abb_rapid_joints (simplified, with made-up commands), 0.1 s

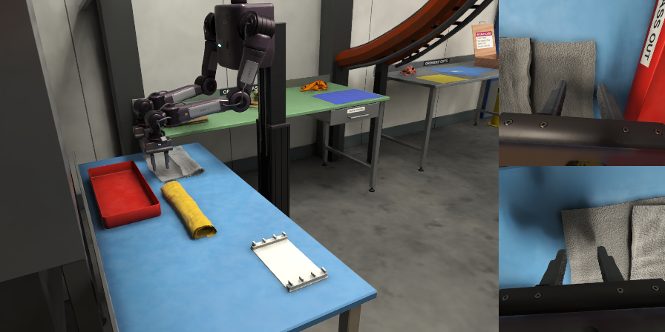R joints 14 -4 -14 72 1 -86 105, 510 -112 50, 0 0 -100, -100 3 0, 44. L joints 15 -5 -13 70 16 -86 86, 517 128 49, 0 0 -100, 100 -3 0, 44. Torso joints 890. Base. Camera 860 1661 677, -41 -83 -39, -89 46 -3
T_ROB_R: MoveAbsJ [13.8,-3.7,-14.1,71.8,1.3,-86.1,105.0], v10, fine, tool0;
T_ROB_R: g_MoveTo 43.7;
T_ROB_L: MoveAbsJ [14.9,-4.9,-13.2,70.1,16.1,-85.6,86.2], v10, fine, tool0;
T_ROB_L: g_MoveTo 43.9;
Set_torso [889.9];
Set_base [0.0,0.0,0.0];

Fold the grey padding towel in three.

T_ROB_R: MoveAbsJ [15.5,-4.1,-13.8,67.0,1.5,-83.1,104.8], v200, fine, tool0;
T_ROB_L: MoveAbsJ [15.8,-5.7,-12.1,66.1,15.6,-82.6,85.9], v200, fine, tool0;
